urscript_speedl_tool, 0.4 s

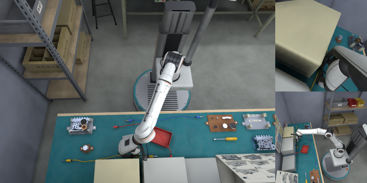R -19 1135 113, 24 94 -23, -97 23 -4, 0, tips 25 53 155, 27 79 157, 9 65 88, -14 62 79, -31 60 72. Base. Camera 1164, 1 90 44, 100 -1 0

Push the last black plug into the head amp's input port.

speedl(in_tool([0.018, 0.000, 0.003, 0.00, 0.00, 0.00]), a=5)
rq_move(255)
set_thumb([0.002, 0.013, -0.008])
set_index([0.002, -0.014, -0.008])
set_middle([0.000, 0.000, 0.000])
set_ring([0.000, 0.000, 0.000])
set_little([0.000, 0.000, 0.000])
set_base([0.000, 0.000, 0.000])
